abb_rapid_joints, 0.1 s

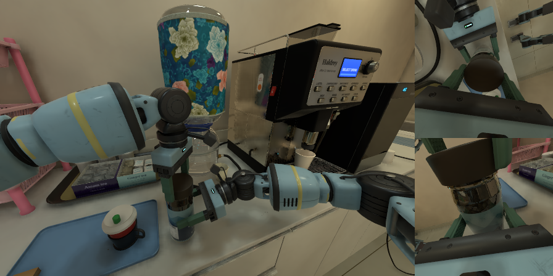R joints 113 47 -98 102 -13 32 -90, 509 -38 88, 2 98 -22, 100 -2 -1, 75. L joints 137 2 -88 70 108 -99 -53, 511 -40 181, -1 0 -100, -83 55 0, 76. Torso joints 392. Base. Head -17 22. Camera 208 -27 433, 89 -27 -38, -30 -96 0
T_ROB_R: MoveAbsJ [112.5,46.9,-98.1,102.3,-12.5,32.2,-90.3], vmax, fine, tool0;
T_ROB_R: g_MoveTo 74.6;
T_ROB_L: MoveAbsJ [137.0,2.2,-87.9,70.5,107.6,-98.9,-53.4], vmax, fine, tool0;
T_ROB_L: g_MoveTo 76.0;
Set_torso [392.0];
Set_base [0.0,0.0,0.0];
Set_head [-17.2,22.1];

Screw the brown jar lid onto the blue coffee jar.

T_ROB_R: MoveAbsJ [112.9,46.8,-98.3,102.4,-12.8,32.2,-90.2], vmax, fine, tool0;
T_ROB_R: g_MoveTo 64.6;
T_ROB_L: MoveAbsJ [135.3,2.1,-85.3,70.7,104.9,-100.3,-80.3], vmax, fine, tool0;
T_ROB_L: g_MoveTo 66.0;
Set_base [-0.2,0.2,0.0];
